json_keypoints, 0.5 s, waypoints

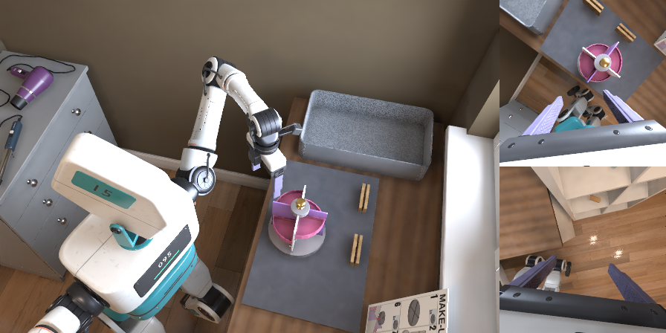R 419 -336 237, 0 0 -100, 0 -100 0, 128. L 215 359 291, 0 0 -100, 91 -41 0, 100. Base. Camera 612 -233 1418, -34 44 -83, 81 58 -2
{"right": {"points": [419.4, -335.6, 357.3, 419.4, -261.6, 237.3, 419.4, -409.6, 237.3]}, "left": {"points": [214.4, 358.8, 411.0, 269.2, 334.4, 291.2, 160.2, 383.4, 290.9]}, "base": [0.0, 0.0, 0.000]}

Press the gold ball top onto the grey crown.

{"done": true}
